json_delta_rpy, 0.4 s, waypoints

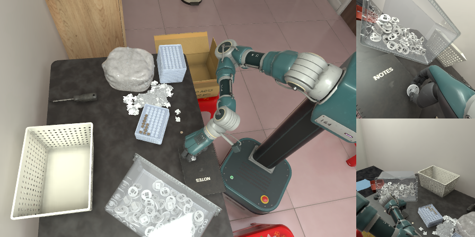R 362 -336 35, 7 -3 -100, 89 -44 7, 14, tips 15 32 124, 24 60 125, 6 61 125, -10 41 61, -21 40 55. Camera 731 -259 949, -45 -21 -87, -56 82 10

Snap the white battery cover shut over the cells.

{"arm": {"position": {"x": -0.7, "y": -0.2, "z": -1.1}, "rotation": {"roll": -1.0, "pitch": -1.5, "yaw": 0.0}, "grip": 0.17, "thumb": {"thumb_x": 0.0, "thumb_y": -1.1, "thumb_z": 0.1}, "index": {"index_x": 0.0, "index_y": 2.0, "index_z": 0.0}, "middle": {"middle_x": 0.0, "middle_y": 2.2, "middle_z": 0.4}, "ring": {"ring_x": -0.1, "ring_y": 0.2, "ring_z": 0.5}, "little": {"little_x": 0.3, "little_y": 0.0, "little_z": 0.0}}}
